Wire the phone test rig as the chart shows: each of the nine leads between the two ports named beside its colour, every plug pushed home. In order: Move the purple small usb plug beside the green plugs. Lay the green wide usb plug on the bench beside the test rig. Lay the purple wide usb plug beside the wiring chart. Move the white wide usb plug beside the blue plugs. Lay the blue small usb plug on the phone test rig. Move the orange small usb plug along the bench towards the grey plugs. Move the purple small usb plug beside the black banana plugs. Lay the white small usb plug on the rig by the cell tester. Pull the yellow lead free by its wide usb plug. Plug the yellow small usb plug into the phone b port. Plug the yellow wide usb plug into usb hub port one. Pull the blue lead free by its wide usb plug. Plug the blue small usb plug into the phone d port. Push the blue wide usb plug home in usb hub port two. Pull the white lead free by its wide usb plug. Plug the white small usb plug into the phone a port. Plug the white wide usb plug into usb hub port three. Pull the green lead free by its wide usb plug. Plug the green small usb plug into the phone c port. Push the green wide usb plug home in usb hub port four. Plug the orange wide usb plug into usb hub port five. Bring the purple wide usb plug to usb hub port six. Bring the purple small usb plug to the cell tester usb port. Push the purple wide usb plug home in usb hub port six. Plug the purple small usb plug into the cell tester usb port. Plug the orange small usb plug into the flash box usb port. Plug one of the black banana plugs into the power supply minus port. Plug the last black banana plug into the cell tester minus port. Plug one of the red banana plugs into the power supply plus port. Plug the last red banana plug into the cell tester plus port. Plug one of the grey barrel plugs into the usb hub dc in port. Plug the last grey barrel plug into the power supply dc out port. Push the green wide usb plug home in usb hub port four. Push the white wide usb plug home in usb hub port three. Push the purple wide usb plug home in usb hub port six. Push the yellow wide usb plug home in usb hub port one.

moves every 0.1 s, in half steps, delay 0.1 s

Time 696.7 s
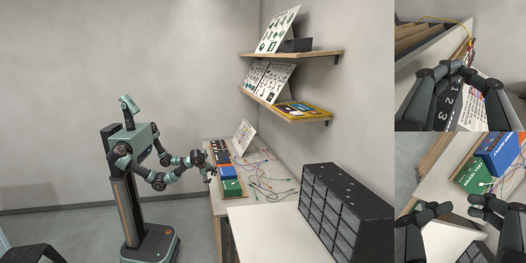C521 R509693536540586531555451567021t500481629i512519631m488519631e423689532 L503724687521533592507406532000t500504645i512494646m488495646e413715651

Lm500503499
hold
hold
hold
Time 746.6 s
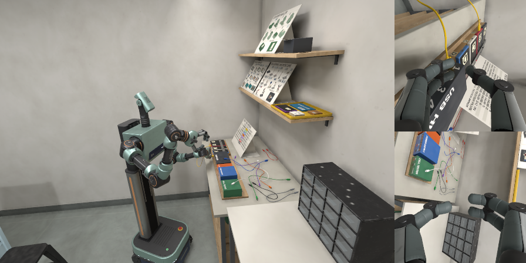C521 R501620515568552552548415523024t500479629i512520631m488520631e431661499 L512719681529548583513412546018t500518646i512482646m488483647e428717667

R493504504 L521446501481510477500
R493504504500498500500 L538460499478510474500
R494506502501496502500 L556470498475506474500
R493506501 L571482501472502476500
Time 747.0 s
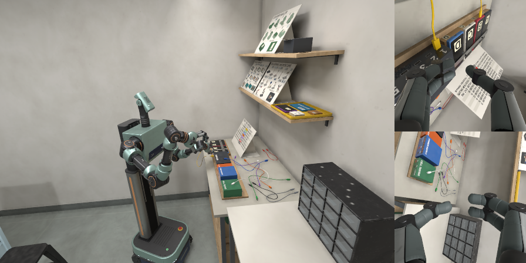C521 R499621516566552554548415524024t500479629i512520631m488520631e430662499 L518709681543553573503418558018t500518646i512482646m488483646e433716675

R493506501501498502500 L580490506469498479500
R491506502501498502500 L581498516470490483500
R491506502501496502500 L577500527470484489500
R491504502 L566502536471480493500
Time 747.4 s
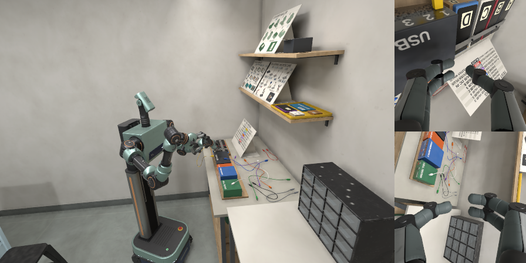C521 R498623516564553556548416524024t500479629i512520631m488520631e429663498 L535708683548561563489433573018t500518646i512482647m488483646e449708688

R490504501501498502500 L557500541472476495500
R490504501501498502500 L549500543473474496500
R491506502501496502500 L540498542475474498500
R491506502 L533496543476474499500
